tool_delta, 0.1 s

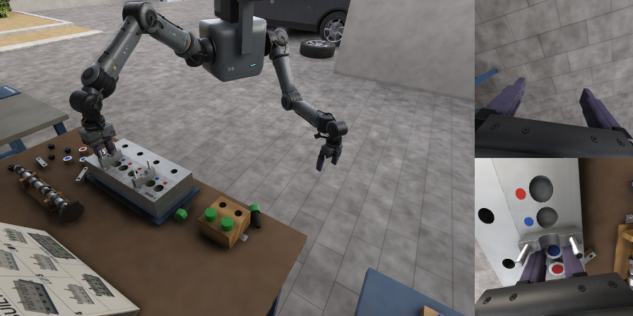R -464 558 725, 0 100 0, -55 0 -83, 29. L 456 794 979, 0 100 0, 86 0 50, 94. Base. Camera 1526, 1 61 79, 100 -1 0

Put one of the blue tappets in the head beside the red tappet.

R500500501500500500512 L500500500 B500500500
